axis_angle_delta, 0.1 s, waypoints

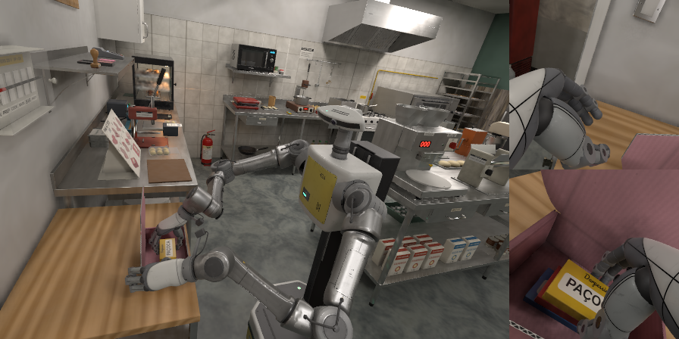R 704 -18 56, 0 0 -100, 100 1 0, 53, tips 13 18 134, 25 87 135, 7 88 135, -11 88 131. L 779 209 185, 43 -70 -57, -89 -44 -14, 35, tips 14 -25 134, 25 -76 135, 7 -76 135, -12 -76 132. Base. Camera 731 831 785, -33 -85 -40, -94 31 13

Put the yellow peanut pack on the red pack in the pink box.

right position: -0.1 -0.1 0.0; gripper: 5.9; thumb: 0.0 -0.4 0.0; index: 0.0 0.4 0.0; middle: 0.0 0.3 0.0; ring: 0.0 0.4 0.0
left position: 0.0 -0.1 0.0; rotation: 0.84 -0.13 -0.53 0.7; gripper: 3.4; thumb: 0.0 0.0 0.0; index: 0.0 0.2 0.0; middle: 0.0 0.1 0.0; ring: 0.0 0.1 0.0
base: 0.0 0.0 0.0
